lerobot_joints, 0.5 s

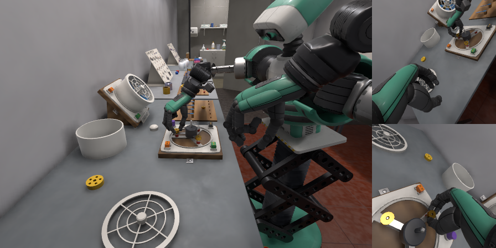R joints 93 32 -79 116 52 -82 65, 494 17 909, 0 1 -100, 95 32 1, 13, tips 15 33 124, 24 61 124, 6 61 124, -10 43 56, -22 42 51. L joints 109 108 -67 125 116 -80 -13, 365 357 1049, 0 -1 -100, -82 58 0, 24, tips 15 -27 124, 24 -67 125, 6 -66 125, -10 -41 66, -21 -39 60. Torso joints 180. Camera 523 656 1237, -9 -90 -43, -99 11 -1
{"right_j1.pos": 92.9, "right_j2.pos": 32.0, "right_j3.pos": -79.2, "right_j4.pos": 115.9, "right_j5.pos": 52.2, "right_j6.pos": -81.6, "right_j7.pos": 64.6, "right_grip.pos": 13, "right_thumb_x.pos": 15.0, "right_thumb_y.pos": 33.4, "right_thumb_z.pos": 123.5, "right_index_x.pos": 24.1, "right_index_y.pos": 61.0, "right_index_z.pos": 124.4, "right_middle_x.pos": 6.4, "right_middle_y.pos": 60.8, "right_middle_z.pos": 123.9, "right_ring_x.pos": -9.7, "right_ring_y.pos": 42.7, "right_ring_z.pos": 55.9, "right_little_x.pos": -21.8, "right_little_y.pos": 41.9, "right_little_z.pos": 51.0, "left_j1.pos": 109.2, "left_j2.pos": 107.6, "left_j3.pos": -67.1, "left_j4.pos": 124.9, "left_j5.pos": 115.7, "left_j6.pos": -79.5, "left_j7.pos": -13.3, "left_grip.pos": 25, "left_thumb_x.pos": 14.8, "left_thumb_y.pos": -27.4, "left_thumb_z.pos": 124.3, "left_index_x.pos": 24.2, "left_index_y.pos": -66.7, "left_index_z.pos": 125.4, "left_middle_x.pos": 6.2, "left_middle_y.pos": -66.3, "left_middle_z.pos": 125.3, "left_ring_x.pos": -9.9, "left_ring_y.pos": -40.7, "left_ring_z.pos": 65.5, "left_little_x.pos": -21.3, "left_little_y.pos": -39.1, "left_little_z.pos": 60.0, "t1.pos": 179.6}

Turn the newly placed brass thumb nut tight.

{"right_j1.pos": 93.0, "right_j2.pos": 31.7, "right_j3.pos": -79.1, "right_j4.pos": 115.4, "right_j5.pos": 52.5, "right_j6.pos": -81.8, "right_j7.pos": 64.2, "right_grip.pos": 19, "right_thumb_x.pos": 14.7, "right_thumb_y.pos": 30.6, "right_thumb_z.pos": 123.3, "right_index_x.pos": 24.2, "right_index_y.pos": 64.4, "right_index_z.pos": 124.8, "right_middle_x.pos": 6.5, "right_middle_y.pos": 64.2, "right_middle_z.pos": 124.3, "right_ring_x.pos": -10.1, "right_ring_y.pos": 42.4, "right_ring_z.pos": 56.1, "right_little_x.pos": -21.5, "right_little_y.pos": 41.8, "right_little_z.pos": 51.1, "left_j1.pos": 109.2, "left_j2.pos": 107.5, "left_j3.pos": -67.1, "left_j4.pos": 124.9, "left_j5.pos": 115.7, "left_j6.pos": -79.5, "left_j7.pos": -13.3, "left_grip.pos": 25, "left_thumb_x.pos": 14.9, "left_thumb_y.pos": -26.8, "left_thumb_z.pos": 124.3, "left_index_x.pos": 24.2, "left_index_y.pos": -66.8, "left_index_z.pos": 125.4, "left_middle_x.pos": 6.1, "left_middle_y.pos": -66.7, "left_middle_z.pos": 125.3, "left_ring_x.pos": -10.0, "left_ring_y.pos": -40.7, "left_ring_z.pos": 65.6, "left_little_x.pos": -21.3, "left_little_y.pos": -39.4, "left_little_z.pos": 59.7, "t1.pos": 179.6}
